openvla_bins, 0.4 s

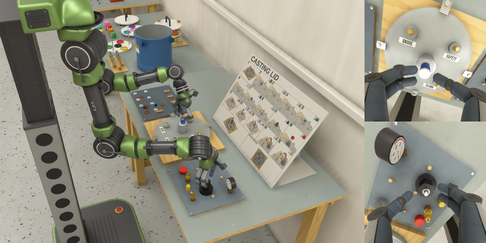R 102 236 1494, 0 80 60, -57 50 -66, 50, tips 0 -34 145, 12 33 147, -12 33 147. L 4 -18 1759, -3 77 63, 56 54 -63, 27, tips 0 23 129, 12 -22 131, -12 -22 131. Base. Camera 1987, 1 -80 -60

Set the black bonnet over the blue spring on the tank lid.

128 135 133 128 128 128 101 128 128 128 128 128 128 128 128 128 90 98 156 126 106 106 72 128 128 128 128 128 128 128 128 128 128 128 128
